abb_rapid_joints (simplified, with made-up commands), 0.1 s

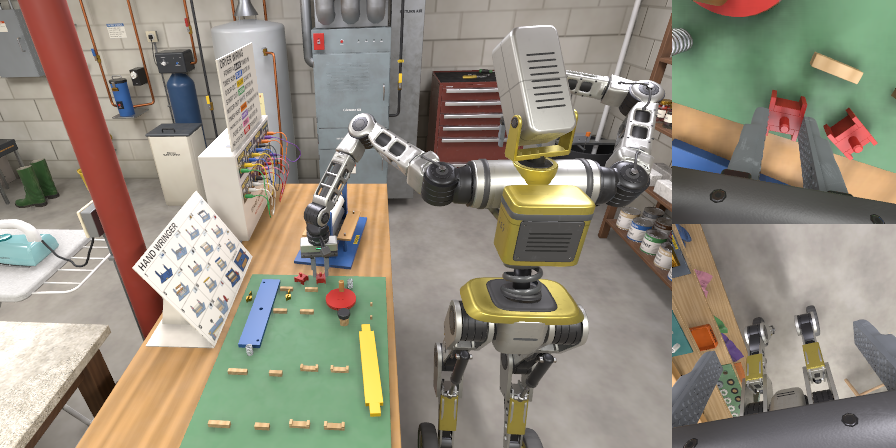R joints 123 27 -94 96 -60 98 -110, 395 -80 361, 0 0 -100, 0 -100 0, 110. L joints 111 38 117 112 88 47 43, 101 557 42, 0 0 -100, -14 99 0, 26. Torso joints 420. Base. Camera -942 391 833, 86 9 -50, 8 -100 -4
T_ROB_R: MoveAbsJ [123.0,27.3,-94.3,96.0,-59.6,97.7,-110.3], v10, fine, tool0;
T_ROB_R: g_MoveTo 110.0;
T_ROB_L: MoveAbsJ [111.5,37.8,116.8,112.4,87.8,46.7,42.7], v10, fine, tool0;
T_ROB_L: g_MoveTo 26.3;
Set_torso [419.6];
Set_base [0.0,0.0,0.0];

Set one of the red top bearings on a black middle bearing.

T_ROB_L: g_MoveTo 0.3;
